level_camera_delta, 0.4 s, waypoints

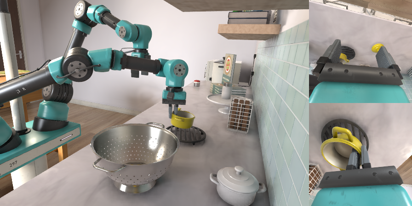R 89 277 796, -1 100 -9, -100 0 5, 9. L -65 138 996, 0 100 0, 39 0 92, 94. Camera 377, 1 28 96, 100 -5 0

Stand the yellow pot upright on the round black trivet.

R506507506500500499492
